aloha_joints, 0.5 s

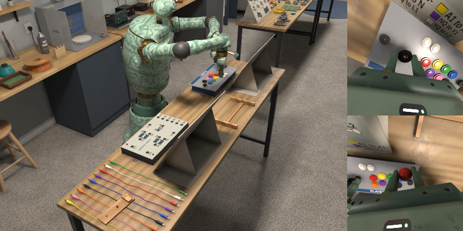R joints 127 38 -110 96 -103 99 -158, 547 -193 145, 1 0 -100, 3 -100 0, 34. L joints 106 19 -91 103 114 -106 117, 514 29 88, 20 -1 -98, -2 -100 0, 36. Torso joints 208. Base. Camera 698 -1941 1035, -21 80 -56, 97 22 -5
[1.855, 0.326, -1.589, 1.798, 1.985, -1.856, 2.050, 0.33, 2.224, 0.658, -1.919, 1.680, -1.802, 1.734, -2.753, 0.31, 0.208, 0.000, 0.000, 0.000]

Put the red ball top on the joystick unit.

[1.844, 0.289, -1.578, 1.610, 2.207, -1.900, 1.916, 0.01, 2.224, 0.658, -1.919, 1.681, -1.802, 1.734, -2.753, 0.22, 0.208, 0.000, 0.000, 0.000]
